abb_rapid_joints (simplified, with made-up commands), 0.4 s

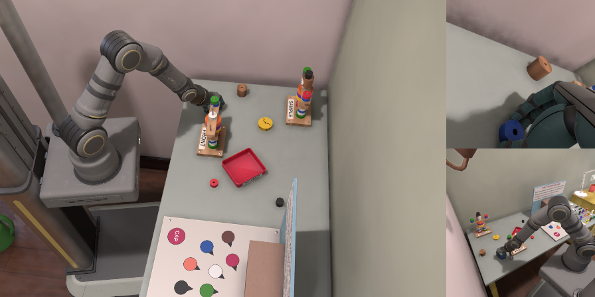R joints -39 36 -4 117 13 -10 -7, 432 269 773, 0 0 -100, 87 49 0, 23, tips 12 20 105, 18 56 106, 4 56 105. Torso joints 507. Base. Camera 399 -717 1961, 4 56 -83, 100 -8 -1
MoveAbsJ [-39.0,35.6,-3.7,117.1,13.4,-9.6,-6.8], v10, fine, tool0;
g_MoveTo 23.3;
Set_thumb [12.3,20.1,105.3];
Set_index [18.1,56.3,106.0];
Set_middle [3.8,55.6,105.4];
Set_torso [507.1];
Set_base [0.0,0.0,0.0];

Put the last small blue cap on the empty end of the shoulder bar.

MoveAbsJ [-41.7,30.1,-6.6,118.4,14.6,-5.1,-7.5], v60, fine, tool0;
g_MoveTo 7.6;
Set_thumb [13.3,28.8,103.0];
Set_index [17.1,50.8,104.1];
Set_middle [3.4,54.3,104.5];
Set_base [0.0,0.1,0.0];
